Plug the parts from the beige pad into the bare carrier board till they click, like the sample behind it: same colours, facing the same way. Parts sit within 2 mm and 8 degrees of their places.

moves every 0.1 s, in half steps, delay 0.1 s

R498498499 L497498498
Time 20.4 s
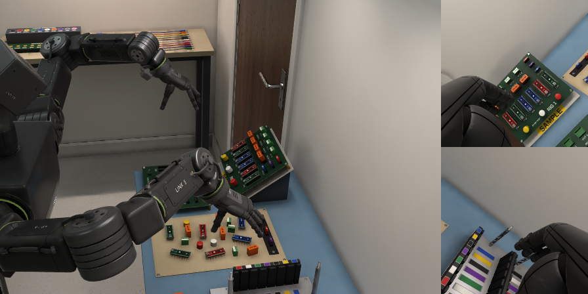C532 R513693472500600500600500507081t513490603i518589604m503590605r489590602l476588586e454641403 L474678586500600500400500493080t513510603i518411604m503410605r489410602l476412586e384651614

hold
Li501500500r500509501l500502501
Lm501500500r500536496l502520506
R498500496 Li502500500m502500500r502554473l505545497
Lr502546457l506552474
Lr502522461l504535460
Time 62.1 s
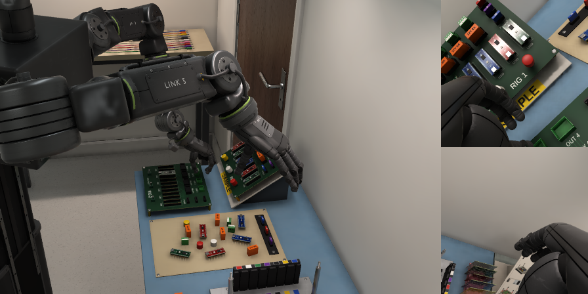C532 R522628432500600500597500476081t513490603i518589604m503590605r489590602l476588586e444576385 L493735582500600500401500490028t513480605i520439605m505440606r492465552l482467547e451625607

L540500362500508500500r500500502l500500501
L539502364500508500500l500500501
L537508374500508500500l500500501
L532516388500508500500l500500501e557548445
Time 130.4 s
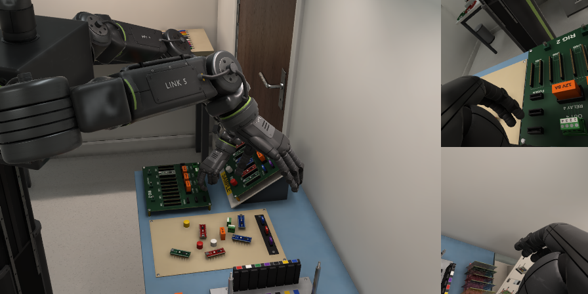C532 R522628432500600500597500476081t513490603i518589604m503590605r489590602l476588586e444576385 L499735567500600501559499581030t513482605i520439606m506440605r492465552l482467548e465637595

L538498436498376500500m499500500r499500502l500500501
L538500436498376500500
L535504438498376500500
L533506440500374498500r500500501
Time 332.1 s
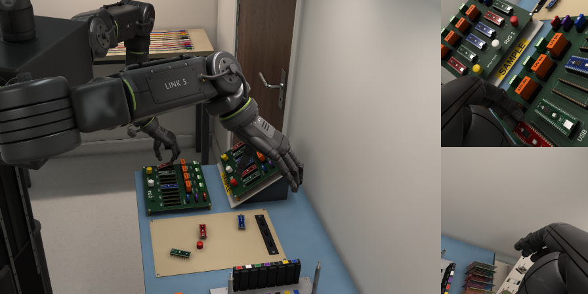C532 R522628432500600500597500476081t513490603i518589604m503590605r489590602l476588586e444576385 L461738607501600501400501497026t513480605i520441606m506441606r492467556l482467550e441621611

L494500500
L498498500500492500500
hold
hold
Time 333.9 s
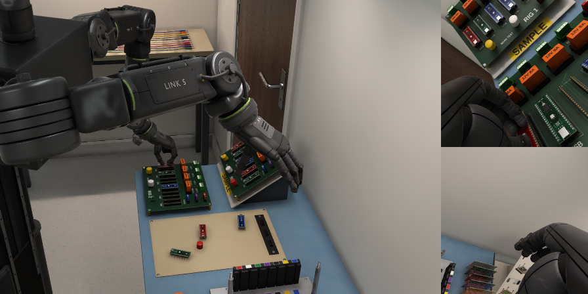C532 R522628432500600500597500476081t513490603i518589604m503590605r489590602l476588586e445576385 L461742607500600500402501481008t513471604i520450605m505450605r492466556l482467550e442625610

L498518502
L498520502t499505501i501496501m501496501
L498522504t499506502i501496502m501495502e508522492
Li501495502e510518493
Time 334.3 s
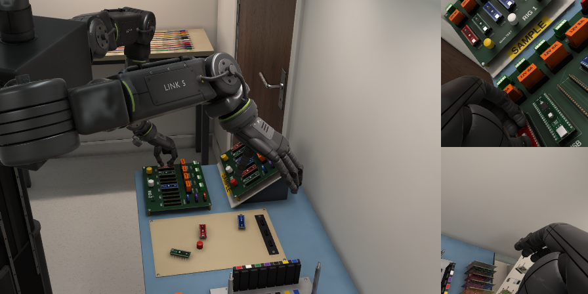C532 R522628431500600500597500476081t513490603i518589604m503590605r489590602l476588586e445576385 L461743607500600500402500481010t513472604i520449604m505449604r492466556l482467550e442626609

L498516502t499504501i500497501m500498501
L498506500t500495498i500502499m500503499r500500499l500500499
L498496498t500489497i499505499m499506498r500500497l501500498
L498494498t501490497i499504499
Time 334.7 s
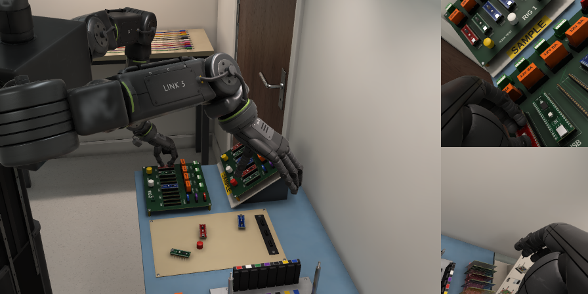C532 R522628432500600500597500476081t513490603i518589604m503590605r489590602l476588586e445576385 L461743607500600500402500481006t513468603i520449604m505450604r492466555l482467549e443626609

Lt501492498i499504499l501500498
Lt499510503i501496501m501495502r500500502l500500501
Lm501494502r500500502
hold
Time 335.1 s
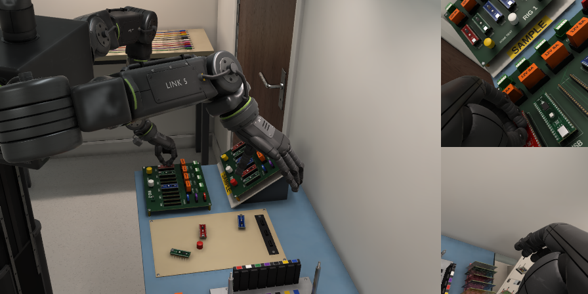C532 R522628432500600500597500476081t513490603i518589604m503590605r489590602l476588586e444576385 L461742607500600500402500481007t513469604i520450605m505450605r492467554l482467549e443625610

Lr500500501l500500501
hold
hold
L498498500
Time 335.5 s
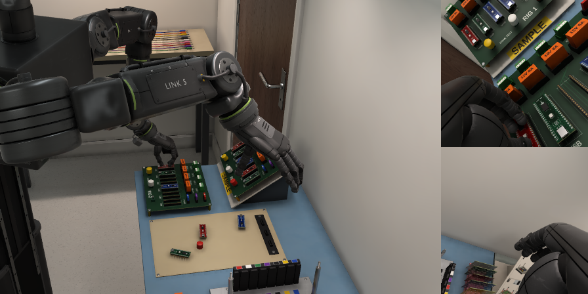C532 R522628432500600500597500476081t513490603i518589604m503590605r489590602l476588586e445576385 L461742607500600500402500481013t512473605i520448605m506448605r492467555l482467550e443625610

L498498500
hold
L500498500
hold
hold
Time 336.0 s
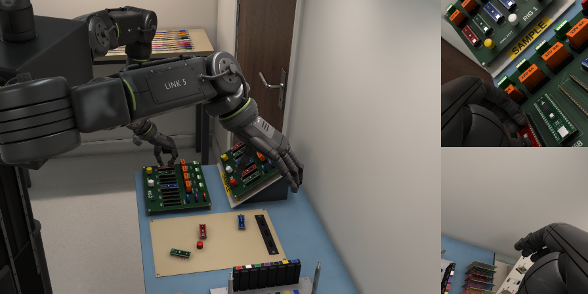C532 R522628432500600500597500476081t513490603i518589604m503590605r489590602l476588586e444576385 L461742607500600500402500481013t512473605i520448605m506448605r492467555l482467550e443625610

hold
hold
L500478492t500505500i500495500m500495500
L505460482500508500500t500510500i500489500m500490500
L514454459500536500500t500512500i500487500m500488500
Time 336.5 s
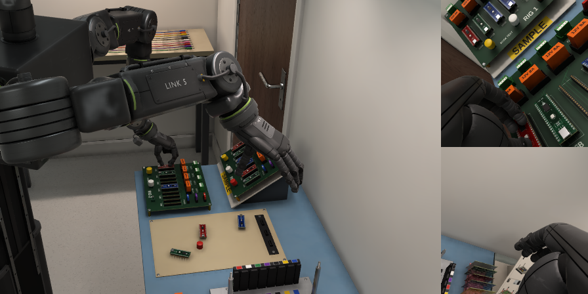C532 R522628432500600500597500476081t513490603i518589604m503590605r489590602l476588586e444576385 L461741606500600500402500482017t512475605i520446605m506445605r492467555l482467550e442623610

L526462435500566500500
L535476416500594500500t500505500
L541486404498610500500i500499500
L544492396498620500500
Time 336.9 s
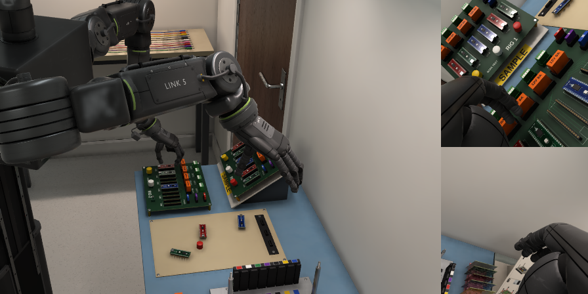C532 R522628432500600500597500476081t513490603i518589604m503590605r489590602l476588586e444576385 L466735596500600500401500517038t512486605i520435605m506435605r492467555l482467550e442618611

L542496396500622500500
L539498402500616498500
L537500412502608498500
L537500418502600498500
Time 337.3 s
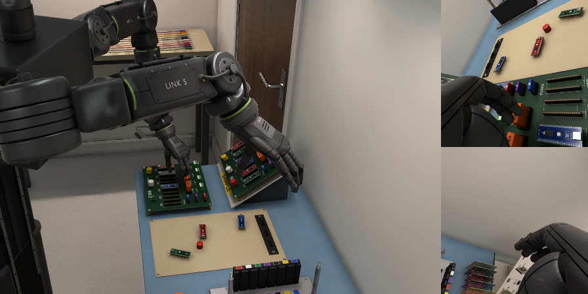C532 R522628432500600500597500476081t513490603i518589604m503590605r489590602l476588586e444576385 L472734581500600499427501568039t512486605i520435605m506435605r492467555l482467550e444619610

L537500418502600498500e557526475
L537500416502602498500
L541500412502608500500
L543500408504616500500e601528439
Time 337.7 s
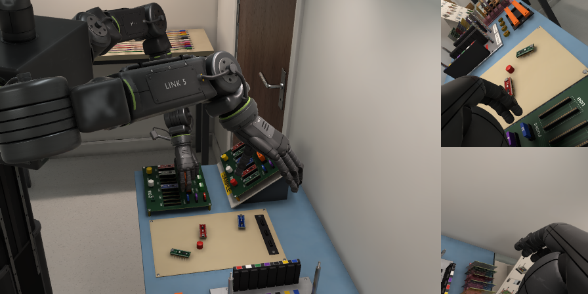C532 R522628432500600500597500476081t513490603i518589604m503590605r489590602l476588586e444576385 L478735567501600498474502597039t512486605i520435605m506435605r492467555l482467550e451623607

L545500404504620500500
L546504400504624498500
L543508402504624498500e610542394
L541514404504624498500
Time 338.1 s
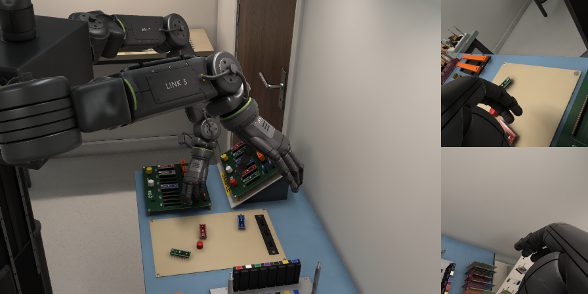C532 R522628432500600500597500476081t513490603i518589604m503590605r489590602l476588586e444576385 L486735550500600499546501589039t512486605i520435605m506435605r492467555l482467550e472629592

L535524416502622500500
L530530430502620500500
L519536451502610500500
L510534470500594500500
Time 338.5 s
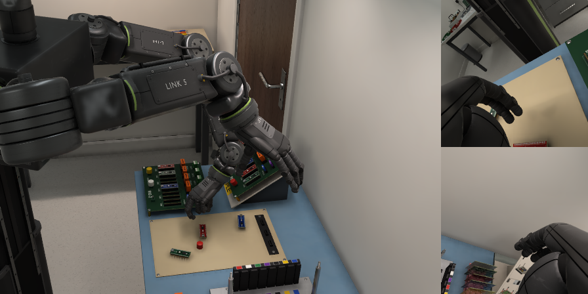C532 R522628432500600500597500476081t513490603i518589604m503590605r489590602l476588586e444576385 L492739537500600500592500540039t512486605i520435605m506435605r492467555l482467550e485637572

L503524484500562500500
hold
hold
L498502500500504498500
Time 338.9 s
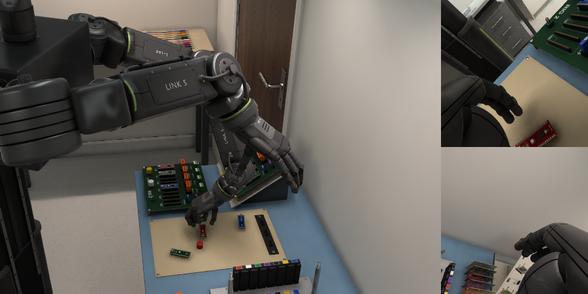C532 R522628432500600500597500476081t513490603i518589604m503590605r489590602l476588586e444576385 L493743534499600500600501507039t512486605i520435605m506435605r492467555l482467550e488640564

L498500500
hold
hold
L498514500500498500500t500494500i500505500m500505500
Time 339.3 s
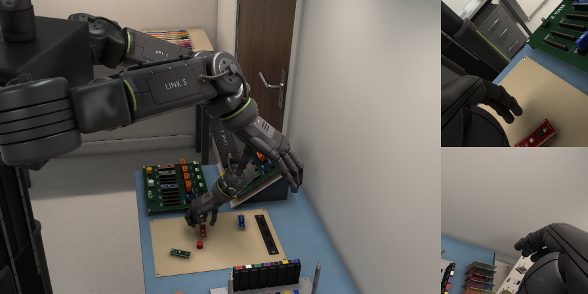C532 R522628432500600500597500476081t513490603i518589604m503590605r489590602l476588586e444576385 L493743534500600500600500506039t512486605i520435605m506435605r492467555l482467550e488640564

L498528500
L498538500t500494500m500505500
L498536498t500495499i500504500m500505500
L498526498t500495499i500504500m500505500
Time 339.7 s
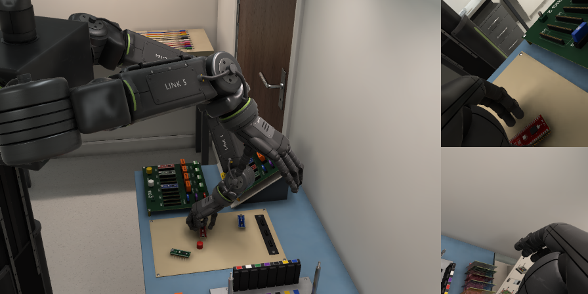C532 R522628432500600500597500476081t513490603i518589604m503590605r489590602l476588586e444576385 L493748534500600500600500506027t512480605i520440605m506441605r492467555l482467550e487644561

L498516500t500495500i500504500m500505500
Li500504500m500505500
Lt500497500i500504500m500505500
Lt500502500i500504500m499500500
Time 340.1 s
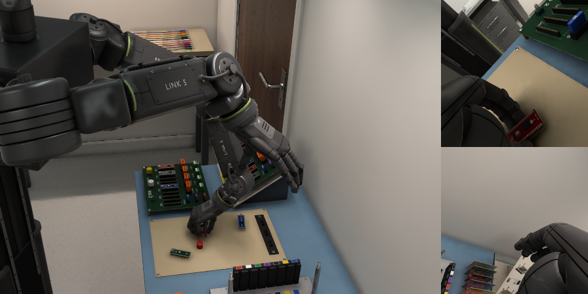C532 R522628432500600500597500476081t513490603i518589604m503590605r489590602l476588586e444576385 L493750534500600500600500507019t512476605i520445605m506446606r492467555l482467550e486646560

Lm500499500
Lt501494499i499501500m500502499
Lt501491498m500504498r500500498l500500498
L498486500m500504499
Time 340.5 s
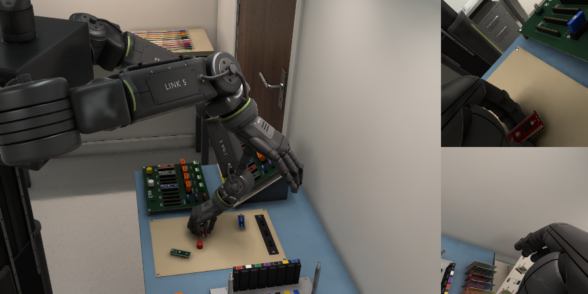C532 R522628432500600500597500476081t513490603i518589604m503590605r489590602l476588586e444576385 L493751534500600500600500506018t513476604i520446605m505446605r492467555l482467550e486646560

L496464500t501493498i500502499r500500497l501500498
L491442510502512500500t500494499l501500498
L479424525504536500500t500495499r500500498e510442541
L463424546506564500500
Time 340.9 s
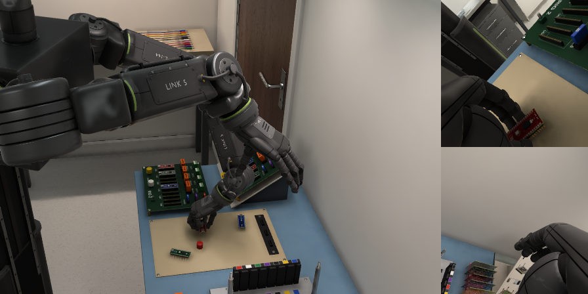C532 R522628432500600500597500476081t513490603i518589604m503590605r489590602l476588586e444576385 L493745535500600500600500503017t513475604i520445605m506446605r492467552l483467547e487642563

L448436569508590498500
L435456589510606499500r500499498l500499499e498456540
L426474600510614497500e490470542
L422488604510618497500e484484541
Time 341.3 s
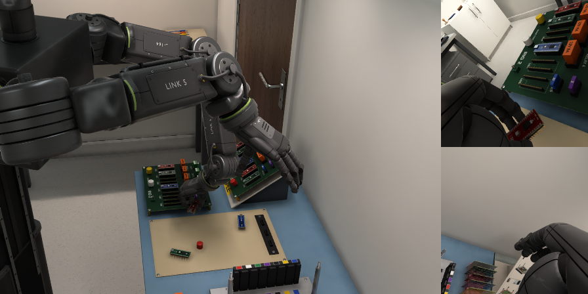C532 R522628432500600500597500476081t513490603i518589604m503590605r489590602l476588586e444576385 L484735548503600504586500449017t513476604i520445605m506446605r492466550l482466546e487631572

L422496606508620494500e473496547
L424504600506614494500e467508546
L431514590504604492500e457522550
L444528571504580494500e464532532
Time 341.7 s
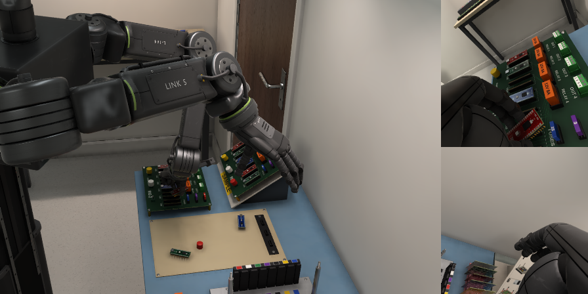C532 R522628432500600500597500476081t513490603i518589604m503590605r489590602l476588586e444576385 L472735565509599504540500408017t513476604i520445605m506446605r492466550l482466546e482631580

L461542546e471540516
L479542525502522498500e482536503
L489528509
hold
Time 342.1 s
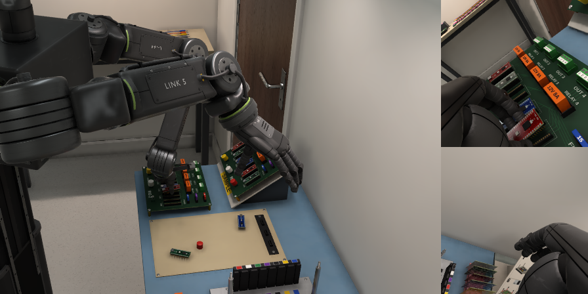C532 R522628432500600500597500476081t513490603i518589604m503590605r489590602l476588586e444576385 L468742571512599503520501402017t513476604i520445605m506446605r492466550l482466546e479637582

L496504500
hold
hold
L498500500502504502500
L498502498504508504500
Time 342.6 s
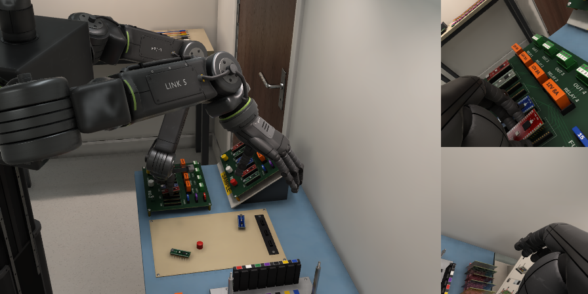C532 R522628432500600500597500476081t513490603i518589604m503590605r489590602l476588586e444576385 L467742571512599503519501402017t513476604i520445605m506446605r492466550l482466546e478638581

L498504498
L498506498
L498506500
L498504500
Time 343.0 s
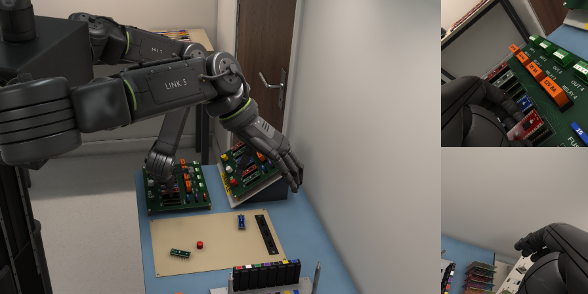C532 R522628432500600500597500476081t513490603i518589604m503590605r489590602l476588586e444576385 L467743570510599504516503401017t513476604i520445605m506446605r492466550l482466546e479639580

L498502500
hold
hold
L498500500
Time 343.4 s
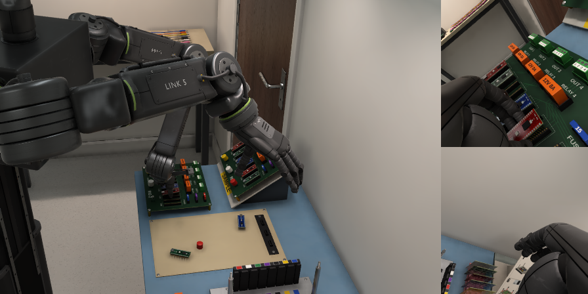C532 R522628432500600500597500476081t513490603i518589604m503590605r489590602l476588586e444576385 L467744570510599504516503401017t513476604i520446605m506446605r492466550l482466546e479639580

hold
L498502500
hold
hold
hold
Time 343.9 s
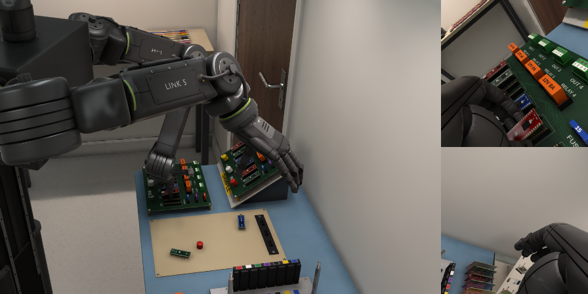C532 R522628432500600500597500476081t513490603i518589604m503590605r489590602l476588586e444576385 L467744570510599504516503401017t513476604i520446605m506446605r492466550l482466546e479639580

Lt500497499i500501500m500502499
Lt500501500i500500501m500501500
Li500499500m500499500
Lt500502500i500498500m500498500
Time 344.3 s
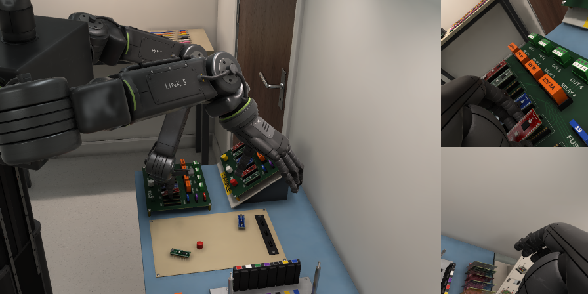C532 R522628432500600500597500476081t513490603i518589604m503590605r489590602l476588586e444576385 L467744571510599504516503401019t513477604i520445606m506446606r492466550l482466546e479639580

Lt500502500i500497499m500497500
Lt500503500i500496500m500497500
Li500498500m500496500r500500501l500500501
hold
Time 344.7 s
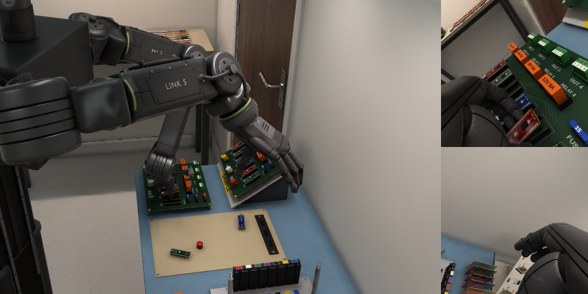C532 R522628432500600500597500476081t513490603i518589604m503590605r489590602l476588586e444576385 L467744570510599504516503401025t512480604i520442605m506443605r492466550l482466546e479639580

Lm500496500
hold
L498494500m500496501
L498488502
L498478500500492500500
L498472500500478500500m500499500
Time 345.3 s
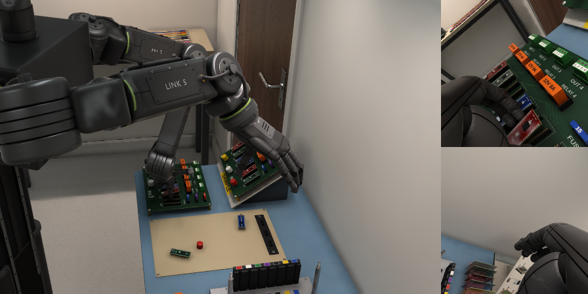C532 R522628432500600500597500476081t513490603i518589604m503590605r489590602l476588586e444576385 L467742571510599504517503401027t512480604i520442605m506439606r492466551l482466547e479638581

L500470500498450502500m500501500r500500502l500500501
L500476500496414504500m500502500
L502484500494382506500i500499500r500500503l500500501
L500492498492360506500l500500501
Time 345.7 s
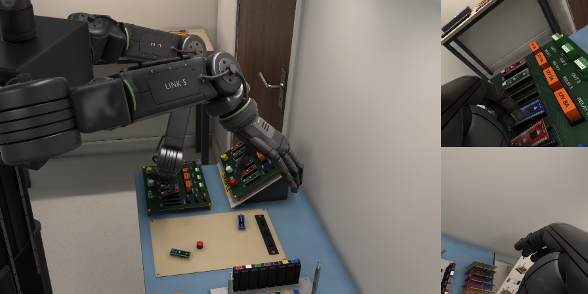C532 R522628432500600500597500476081t513490603i518589604m503590605r489590602l476588586e444576385 L467739571507600506545502411027t512480604i520442605m506440606r492466553l482466547e478635584

L502496496490352505500l500500501
L502498498488350503500r500500502l500500501
L504498498490362499500l500500501
L504498500490380497500l501501502
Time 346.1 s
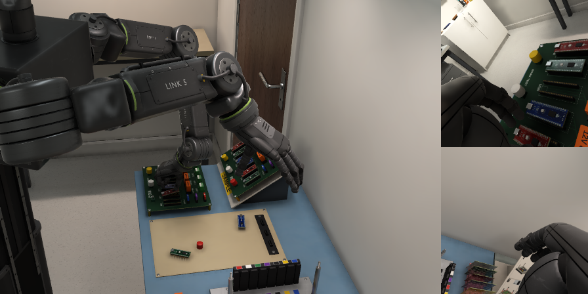C532 R522628432500600500597500476081t513490603i518589604m503590605r489590602l476588586e444576385 L467738570500600504596501471027t512480604i520441605m506441606r492466555l482466549e472632591

L502498500494412498500
L500498500496448500500
L498498500498476500500
hold
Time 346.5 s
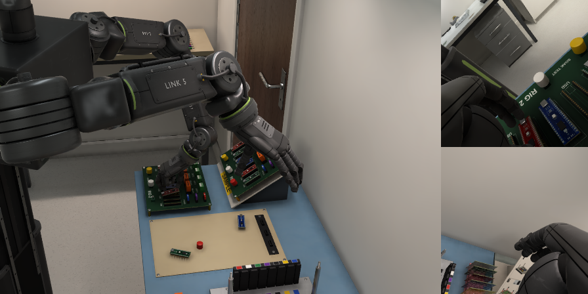C532 R522628432500600500597500476081t513490603i518589604m503590605r489590602l476588586e444576385 L468738570500600500598500518027t512480604i520441605m506441606r492466556l483467550e465631597

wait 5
L496498498
hold
hold
L498498498
